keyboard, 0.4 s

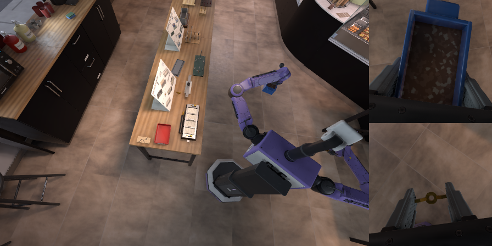R 1236 1198 330, 37 88 30, 63 0 -78, 49. L 748 968 827, 23 87 43, 89 0 -45, 85. Base. Camera 1367, 4 91 42, 100 -4 0

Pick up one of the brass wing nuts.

R> s1 x10 L> d1 x10 B 45 1 2.8
